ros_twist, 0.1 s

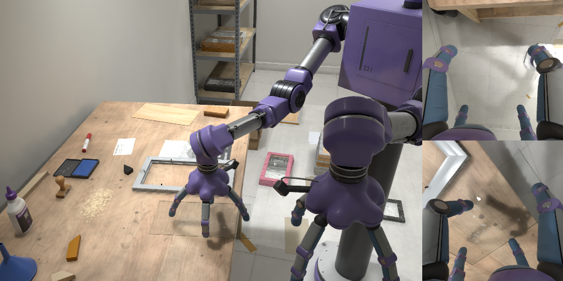R 767 -132 37, 2 -2 -100, 69 72 0, 124, tips 0 -70 179, 117 0 177, 0 74 179, -116 0 177. L 791 319 290, -2 6 -100, -8 -100 -6, 195, tips 0 110 179, 110 0 179, 0 -110 179, -110 0 179. Camera 1265 559 855, -51 -67 -54, -78 62 -4

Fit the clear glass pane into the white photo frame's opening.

right_twist: {linear: {x: -0.031, y: -0.071, z: 0.080}, angular: {x: 0.00, y: 0.00, z: 0.00}}
right_gripper: {position: 0.109}
right_thumb: {thumb_x: 0.000, thumb_y: 0.000, thumb_z: 0.000}
right_index: {index_x: 0.000, index_y: 0.000, index_z: 0.000}
right_middle: {middle_x: 0.000, middle_y: 0.000, middle_z: 0.000}
right_ring: {ring_x: 0.000, ring_y: 0.000, ring_z: 0.000}
left_twist: {linear: {x: 0.000, y: 0.000, z: 0.000}, angular: {x: 0.00, y: 0.00, z: 0.00}}
left_gripper: {position: 0.195}
left_thumb: {thumb_x: 0.000, thumb_y: 0.000, thumb_z: 0.000}
left_index: {index_x: 0.000, index_y: 0.000, index_z: 0.000}
left_middle: {middle_x: 0.000, middle_y: 0.000, middle_z: 0.000}
left_ring: {ring_x: 0.000, ring_y: 0.000, ring_z: 0.000}
